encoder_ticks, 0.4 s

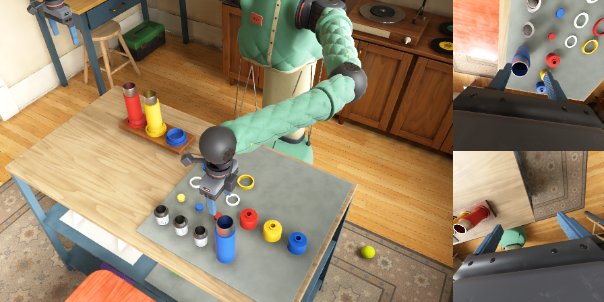R joints 114 61 -101 90 -79 100 -151, 781 -496 328, 0 0 -100, 0 -100 0, 110. L joints 96 35 -89 52 92 -98 -68, 1004 417 242, -1 0 -100, -100 -9 1, 66. Torso joints 563. Base. Camera 1510 827 1080, -56 -43 -71, -60 80 -1
3343,2744,893,3072,1154,3183,327,110,3145,2452,1036,2641,3092,937,1274,66,563,0,0,2048

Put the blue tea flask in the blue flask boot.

3343,2744,893,3073,1154,3183,327,110,3136,2442,1021,2591,3090,959,1231,66,564,0,0,2048
